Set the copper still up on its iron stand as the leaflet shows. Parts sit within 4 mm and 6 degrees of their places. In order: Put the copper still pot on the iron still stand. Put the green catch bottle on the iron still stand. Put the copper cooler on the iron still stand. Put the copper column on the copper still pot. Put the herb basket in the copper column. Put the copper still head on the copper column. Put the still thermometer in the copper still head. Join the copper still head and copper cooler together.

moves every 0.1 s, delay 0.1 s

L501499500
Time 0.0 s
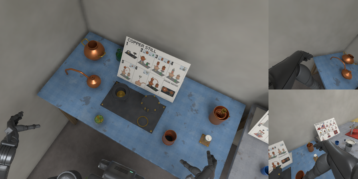C565 R563730281484567573596494526096t515488623i521606624m504606625r487607622l472604602e604741206 L372748327544567560584493446096t515512623i521394624m504394625r487393622l472396602e345772237

B501504498
B504515493
R500499501 B509531486
L496503504 B513544479
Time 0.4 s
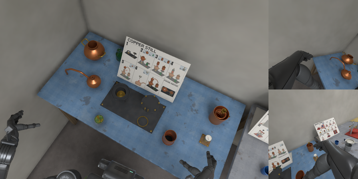C565 R562730280485567573597495525096t515488623i521606624m504606625r487607622l472604602e602741206 L371747329544567559583494445096t515512623i521394624m504394625r487393622l472396602e343772239

B515553475
B516557473
B516556474
B514549477
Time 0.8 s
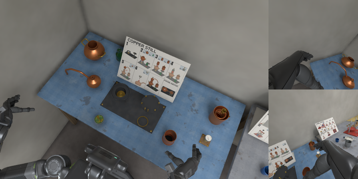C565 R547730289490567574598494518096t515488623i521606624m504606625r487607622l472604602e584740211 L360748351549567556579493439096t515512623i521394624m504394625r487393622l472396602e328772261

B511539481
B507525487
B503511495
hold
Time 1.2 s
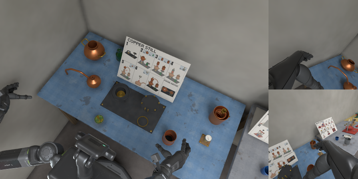C565 R538730295494567574599494513096t515488623i521606624m504606625r487607622l472604602e570741215 L355749366552567553576493435096t515512623i521394624m504394625r487393622l472396602e317771280

hold
hold
hold
hold
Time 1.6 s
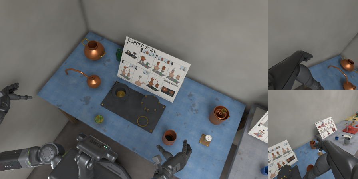C565 R539730294494567574599494513096t515488623i521606624m504606625r487607622l472604602e570741215 L356748365551567553576493435096t515512623i521394624m504394625r487393622l472396602e317772280

hold
hold
hold
hold
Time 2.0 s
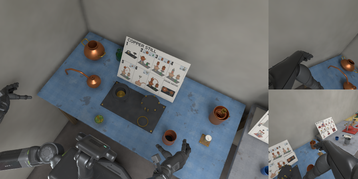C565 R539730294494567574599494513096t515488623i521606624m504606625r487607622l472604602e570741215 L355748365551567553576493435096t515512623i521394624m504394625r487393622l472396602e317772280

Li501500500r500511501l500502501
Li502500500m501500500r500542494l502524507
Lm502500500r502564467l506554496
Li502500500r503552448l507561468
Lr502524456l504538454
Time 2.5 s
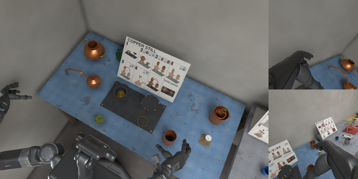C565 R539730294494567574599494513096t515488623i521606624m504606625r487607622l472604602e570741215 L355748365551567553576493435096t515512623i523395624m505394625r488436614l474422609e317772280

Ll502512463
Lr500500495l500500483
Lr500499495
Rt500499499i500502499 Lr500499496
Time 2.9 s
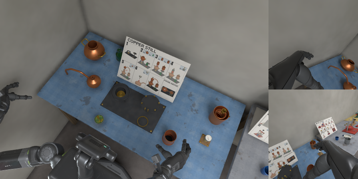C565 R539730294494567574599494513096t515488623i521606624m504606625r487607622l472604602e570741215 L355748365551567553576493435096t515512623i524395624m506394625r490460570l479461562e317772280

Rt500492497i500509496m500505498r500502499
Rt498485492i500517490m500513493r500510495l499505497 Lr500500499
Rt499480487i500522484m500520486r500516490l499511492
Rt501483486m500515488r500517488l498518484
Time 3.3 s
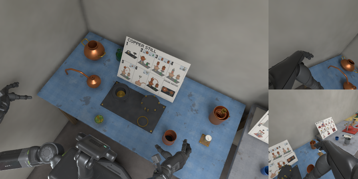C565 R539730294494567574599494513096t515481620i521612622m504611623r487610620l472605602e570741215 L355748365551567553576493435096t515512623i524395624m506394625r490459567l478461560e317772280

Rt500491491i500510490m500510491l499513487
Rt501496495i500505495m500506495r500507493
Rr500506495l499504495
Ri500498501m500500501r500502498l500502498 Li500502501
